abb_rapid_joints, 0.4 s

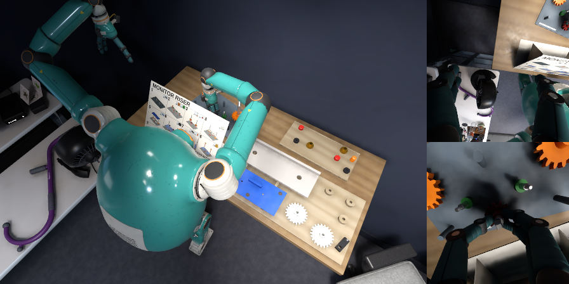R joints 104 25 -87 79 -85 78 14, 478 44 891, 1 -2 -100, -50 -87 1, 13, tips 0 -16 144, 12 15 146, -12 14 146. L joints 149 104 -102 104 -61 115 -58, 332 410 1216, -1 -1 -100, 0 -100 1, 126, tips 0 75 145, 12 -74 147, -12 -74 147. Torso joints 465. Base. Camera -222 -386 1876, 46 28 -84, 48 -88 -3
T_ROB_R: MoveAbsJ [104.3,24.9,-87.4,78.7,-85.1,77.8,14.4], vmax, fine, tool0;
T_ROB_R: g_MoveTo 13.1;
T_ROB_R: Set_thumb [0.0,-15.7,144.5];
T_ROB_R: Set_index [11.5,15.0,145.8];
T_ROB_R: Set_middle [-11.5,13.9,145.6];
T_ROB_L: MoveAbsJ [148.6,104.4,-101.8,103.7,-60.9,115.1,-58.1], vmax, fine, tool0;
T_ROB_L: g_MoveTo 126.1;
T_ROB_L: Set_thumb [0.0,75.1,145.4];
T_ROB_L: Set_index [11.5,-74.0,146.6];
T_ROB_L: Set_middle [-11.5,-74.0,146.6];
Set_torso [464.7];
Set_base [0.0,0.0,0.0];

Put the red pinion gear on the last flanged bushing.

T_ROB_R: MoveAbsJ [104.1,24.8,-87.5,78.6,-85.3,77.6,14.4], vmax, fine, tool0;
T_ROB_R: g_MoveTo 17.6;
T_ROB_R: Set_thumb [0.0,-18.9,144.5];
T_ROB_R: Set_index [11.5,18.4,146.0];
T_ROB_R: Set_middle [-11.5,17.3,145.7];
Set_base [-0.1,0.0,0.0];
